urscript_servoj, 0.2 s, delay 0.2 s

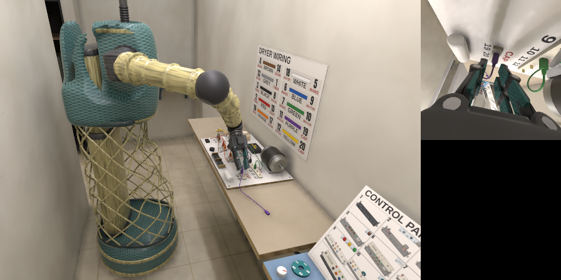R joints 94 43 51 115 56 100 -22, 638 -347 920, 16 -72 -67, 98 22 0, 26. Torso joints 801. Base. Camera 442 -1426 1589, 3 89 -45, 100 -2 3
servoj([1.6382, 0.7454, 0.8862, 2.0134, 0.9721, 1.7464, -0.3813])
rq_move(196)
set_torso([0.801])
set_base([0.000, 0.000, 0.0000])

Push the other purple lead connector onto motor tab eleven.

servoj([1.6782, 0.8735, 1.0349, 1.9316, 1.2785, 1.7425, -0.2798])
set_base([0.000, 0.000, 0.0003])
